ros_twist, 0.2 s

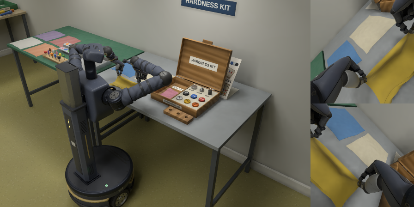R 428 -41 60, -17 -1 -98, 95 25 -17, 0, tips 15 38 124, 17 52 125, 7 45 63, -10 43 56, -22 42 51. L 413 175 61, -17 -1 -98, -97 16 17, 0, tips 15 -40 125, 16 -53 126, 6 -45 63, -10 -43 56, -22 -42 51. Base. Camera -859 -1468 1123, 60 59 -55, 69 -72 -1

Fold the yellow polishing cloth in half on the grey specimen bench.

right_twist: {linear: {x: 0.062, y: 0.004, z: -0.043}, angular: {x: 0.00, y: 0.10, z: -0.04}}
right_gripper: {position: 0.000}
right_thumb: {thumb_x: 0.000, thumb_y: 0.000, thumb_z: 0.000}
right_index: {index_x: 0.000, index_y: 0.000, index_z: 0.000}
right_middle: {middle_x: 0.000, middle_y: 0.000, middle_z: 0.000}
right_ring: {ring_x: 0.000, ring_y: 0.000, ring_z: 0.000}
right_little: {little_x: 0.000, little_y: 0.000, little_z: 0.000}
left_twist: {linear: {x: 0.061, y: 0.003, z: -0.046}, angular: {x: -0.03, y: 0.12, z: -0.02}}
left_gripper: {position: 0.000}
left_thumb: {thumb_x: 0.000, thumb_y: 0.000, thumb_z: 0.000}
left_index: {index_x: 0.000, index_y: 0.000, index_z: 0.000}
left_middle: {middle_x: 0.000, middle_y: 0.000, middle_z: 0.000}
left_ring: {ring_x: 0.000, ring_y: 0.000, ring_z: 0.000}
left_little: {little_x: 0.000, little_y: 0.000, little_z: 0.000}
cmd_vel: {linear: {x: 0.000, y: 0.000}, angular: {z: 0.00}}
